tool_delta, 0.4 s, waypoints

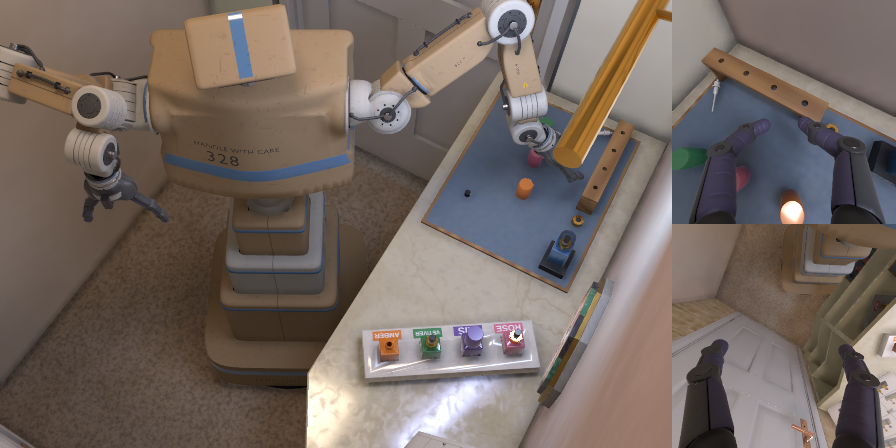R -435 1360 752, 0 100 0, 100 0 -2, 126, tips 0 -74 146, 0 74 147. L 531 1613 1015, 67 75 2, 3 -1 -100, 32, tips 0 25 146, 0 -24 147. Base. Camera 2571, -2 88 47, 100 2 0

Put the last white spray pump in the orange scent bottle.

R500500500500500500500 L470478551495506506499i500500500 B501500500
